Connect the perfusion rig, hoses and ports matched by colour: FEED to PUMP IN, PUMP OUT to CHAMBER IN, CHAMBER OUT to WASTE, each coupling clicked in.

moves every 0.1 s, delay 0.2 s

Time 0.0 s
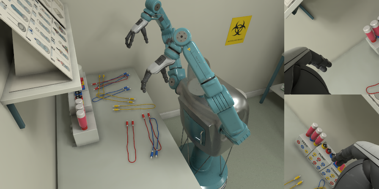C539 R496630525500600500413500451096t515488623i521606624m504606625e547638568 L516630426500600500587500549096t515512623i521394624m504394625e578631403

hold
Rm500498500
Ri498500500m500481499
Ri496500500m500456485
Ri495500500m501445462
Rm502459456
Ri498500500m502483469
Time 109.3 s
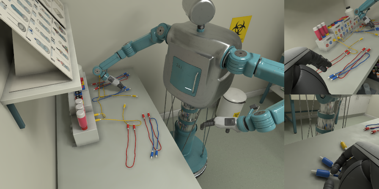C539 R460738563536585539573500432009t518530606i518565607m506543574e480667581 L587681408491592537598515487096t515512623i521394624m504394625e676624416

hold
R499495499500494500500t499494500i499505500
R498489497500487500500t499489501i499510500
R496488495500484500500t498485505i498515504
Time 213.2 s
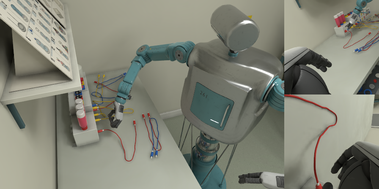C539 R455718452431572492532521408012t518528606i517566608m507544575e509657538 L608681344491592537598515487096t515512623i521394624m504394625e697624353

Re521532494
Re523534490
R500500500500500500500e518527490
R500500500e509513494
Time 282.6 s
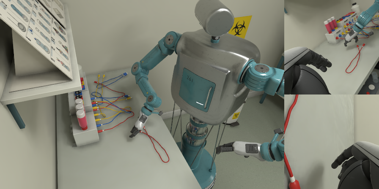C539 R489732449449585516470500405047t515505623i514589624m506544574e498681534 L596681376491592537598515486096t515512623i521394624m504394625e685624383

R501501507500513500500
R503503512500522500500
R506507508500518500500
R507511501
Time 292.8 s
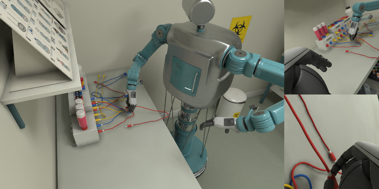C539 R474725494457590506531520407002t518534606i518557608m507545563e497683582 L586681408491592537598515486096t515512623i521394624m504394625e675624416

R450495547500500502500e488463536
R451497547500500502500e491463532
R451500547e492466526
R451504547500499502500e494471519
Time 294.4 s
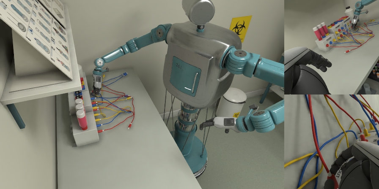C539 R413734542451587503531521407002t517534606i520557608m507545562e486666593 L586681408491592537598515486096t515512623i521394624m504394625e675624416

hold
hold
hold
R498501500501496498500
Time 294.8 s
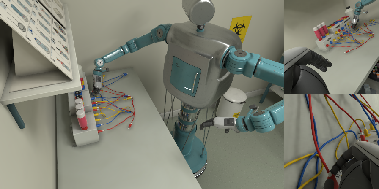C539 R413734541451587503531521407002t518534607i518557608m507545562e486666593 L586681408491592537598515486096t515512623i521394624m504394625e675624416

R496501500501492496500
R496501499
R497500499500498499500
hold
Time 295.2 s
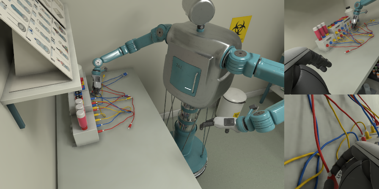C539 R412734541454589501538521410002t518534607i518557608m507545562e485666591 L586681408491592537598515486096t515512623i521394624m504394625e675624416

hold
hold
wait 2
R500500500500499501500
R499500500
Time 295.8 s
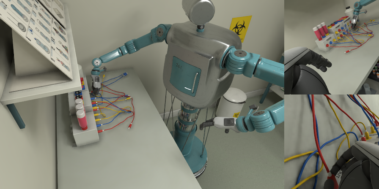C539 R412734541454589500539520410002t518534607i518557608m507545562e484666589 L586681408491592537598515486096t515512623i521394624m504394625e675624416

R497500500499500501500
R496500499
R495499498
R495499498
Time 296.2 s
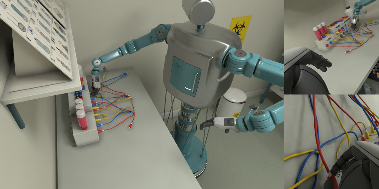C539 R411734541453588499539520410002t518534607i518557608m507545562e484666589 L586681408491592537598515486096t515512623i521394624m504394625e675624416

R496499499t500509496i502490494
R497500499t500511495i502488493
Rt501513493i503486491
Rt501515492i503485490
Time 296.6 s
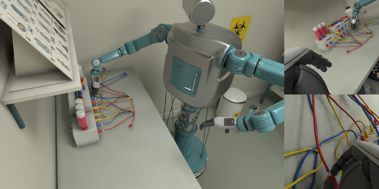C539 R410734541453588499539520410002t519534606i519557608m507545562e483667587 L586681408491592537598515486096t515512623i521394624m504394625e675624416

Rt500517491i501484489
Rt501519490i503482487
Ri504482487
R497499500t501520489i504481486
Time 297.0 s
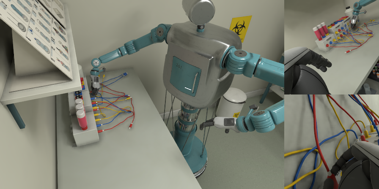C539 R410734540453588499539520410002t519534606i519557607m507545562e483667587 L586681408491592537598515486096t515512623i521394624m504394625e675624416

R496499500t503527482i506475479m500500501
R493498499t503528481i506474478
R490497499
R490497499i507473477
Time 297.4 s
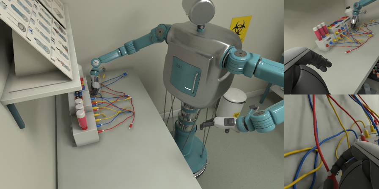C539 R410734540453588499539520410001t519535606i519557608m507545563e482667586 L586681408491592537598515486096t515512623i521394624m504394625e675624416

R488496498
R486495497m500500499
R484495497t502527480i506473478
R485495496
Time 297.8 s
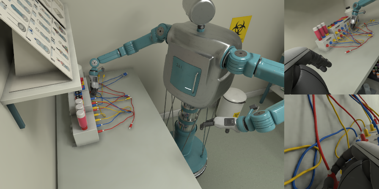C539 R408734540454589499540520410000t520536605i519558608m507545563e481667583 L587681408491592537598515486096t515512623i521394624m504394625e675624416

hold
hold
R492496498
R497497499
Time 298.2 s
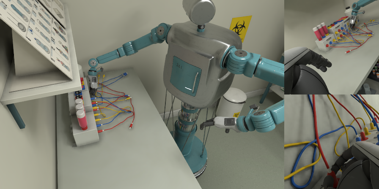C539 R407734540454589500540520411000t522537604i519558608m507545562e480667582 L587681408491592537598515486096t515512623i521394624m504394625e675624416

R500498500
R502498500
R502498499
hold
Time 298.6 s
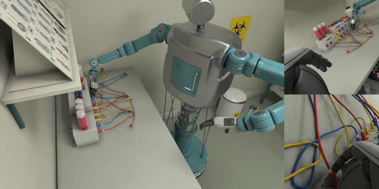C539 R407734540453588499539521410000t520537604i519558608m507545562e481667584 L586681408491592537598515486096t515512623i521394624m504394625e675624416

hold
R499498498t501517490i504481488
R497499498t500503499i501496499
Rt500499500i501500500
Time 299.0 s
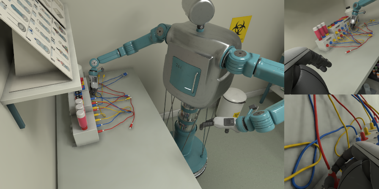C539 R407734540453588499539520410000t520537605i519558608m507545562e481667584 L586681408491592537598515486096t515512623i521394624m504394625e675624416

R499499500t499499500i500501500
R505496502t499499500i499501499
R513491505t499498500i499502499
R520482507t499493501i499506498m500499503
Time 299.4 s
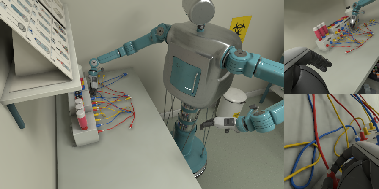C539 R408734540453588499539520410003t520535605i518561610m507545562e482667585 L586681408491592537598515486096t515512623i521394624m504394625e675624416

R523478508t498494501m500498507
R515484504t498497501i500503500m500499509
R506494501m500499507
Ri500499500m500500505
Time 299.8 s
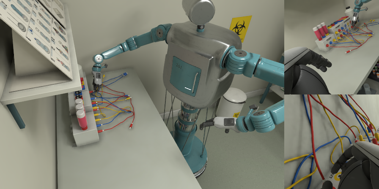C539 R416726543452588500539521410011t519529606i517566608m507543569e486661597 L586681408491592537598515486096t515512623i521394624m504394625e675624416

hold
Rm500501502
R502499501t499494500i499505500
R505496502t498489501i499511500
R509490504500503500500t497485504i498515504
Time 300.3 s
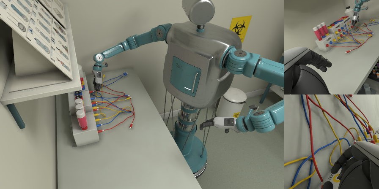C539 R416726543453588499539520410010t518529606i517565608m507543574e486661597 L586681408491592537598515486096t515512623i521394624m504394625e675624416

R514485508500508500500t497484512i498517513
R517485513499516500500t499486515i499514515
R515488519497524501500e518477529
R511492526496530501500e526490526
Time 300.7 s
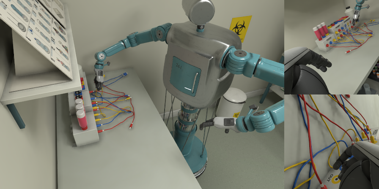C539 R420721545453588503531520407038t515511615i515585618m507544574e489654606 L586681408491592537598515486096t515512623i521394624m504394625e675624416

R506496536496535502500t500499501e534505522
R503500544496538502500t500499500i500499500e540517517
R502502547496539503500e542526510
R502503547497540504500e541533502
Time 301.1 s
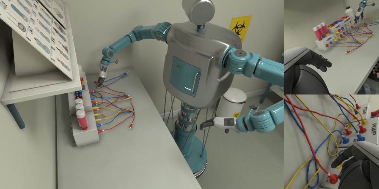C539 R424718558456588519487515402046t515505623i515590624m507544574e503654616 L586681408491592537598515486096t515512623i521394624m504394625e675624416

R502505547498540504500
R502507546499540504500
R502509545499539504500
R502511544500539505500
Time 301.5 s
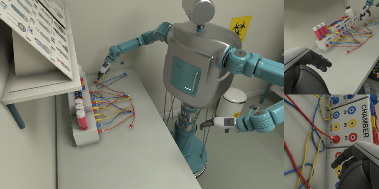C539 R425720579468587537436509424047t515504623i515589624m507544574e518668615 L586681408491592537598515486096t515512623i521394624m504394625e675624416

R502513542501540505500
R501515537501538504500
R501518528501532503500
R500520519502524502500
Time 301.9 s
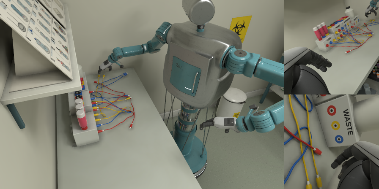C539 R427724598487586550404503471047t515504623i515589624m507544574e524681604 L586681408491592537598515486096t515512623i521394624m504394625e675624416

R500518509502515501500
R500512503501507501500
hold
hold
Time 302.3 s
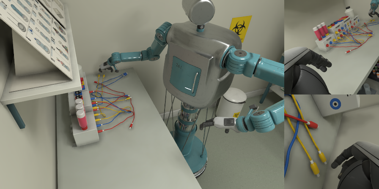C539 R428731605501585553400500501047t515504623i515589624m507544574e522686597 L586681408491592537598515486096t515512623i521394624m504394625e675624416

hold
R500507498
R500514497
R500516496
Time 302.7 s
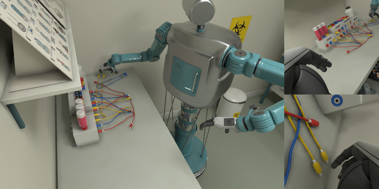C539 R428732606501585553400500502047t515504623i515589624m507544574e522686596 L586681408491592537598515486096t515512623i521394624m504394625e675624416

R500514495
R500511496
R500507498
R500503499
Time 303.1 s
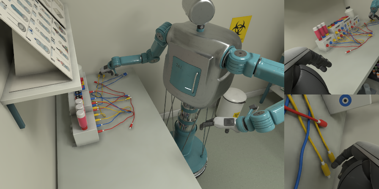C539 R428738604501585553400500502047t515504623i515589624m507544574e522688593 L586681408491592537598515486096t515512623i521394624m504394625e675624416

hold
hold
hold
R500502501500501500500t500503496i500495492
R500504502500502500500t501509489i501489484
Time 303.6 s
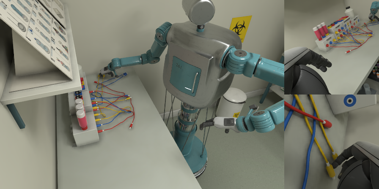C539 R428740603500585553400500501047t515504623i515589624m507544574e522689593 L586681408491592537598515486096t515512623i521394624m504394625e675624416

R500505503500503500500t501511485i501490485
R500505503500503500500t501511488i501491492
R500505503500503500500t501511494
R500505502500503500500t500506498i500499500
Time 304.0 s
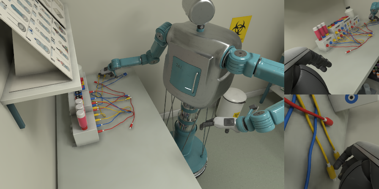C539 R428741604502585553400500505031t516515611i516577609m507544574e522689592 L586681408491592537598515486096t515512623i521394624m504394625e675624416

R500504502500504500500t500502498i501494498m500500499
R500504502500504500500t500501499i501494498m500500498
R500503501500503500500t500498500i500498500m499500500
R500501500500503500500t500501500i500500501m500500501
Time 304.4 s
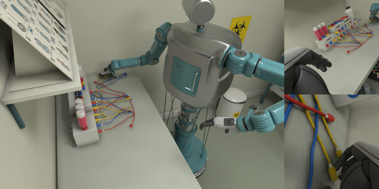C539 R428743605505585553400500510021t517522606i517571607m507544574e520690590 L586681408491592537598515486096t515512623i521394624m504394625e675624416

Rt501511497i502490496m500500499
Rt501508498i502492497m500500497
Rt500499501i499503501m500500501
Rm500500502
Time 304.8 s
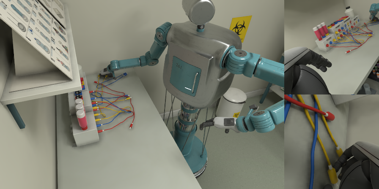C539 R428744605507585552401500513009t517529604i519562604m506544572e520690589 L586681408491592537598515486096t515512623i521394624m504394625e675624416

hold
hold
R499500499500506500500t500501500i500499501
R498500497500511500500t501504500i501496501
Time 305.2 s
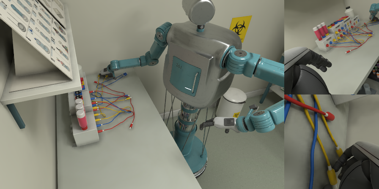C539 R428743605507585552401500513018t517524606i517570607m506544574e520690589 L586681408491592537598515486096t515512623i521394624m504394625e675624416

R498501495500512500500t501505500
R499501495500511500500i501495500
R499501497500507499500i500495500
R500501499t500502500i500495500
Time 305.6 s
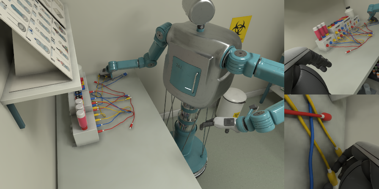C539 R428743604514585551404499528011t517528606i518566608m506544574e515692583 L586681408491592537598515486096t515512623i521394624m504394625e675624416

Rt500502500i500495500
Rt500503500i500495500
Rt500503500i500495500
R500500500t500503500i500495500
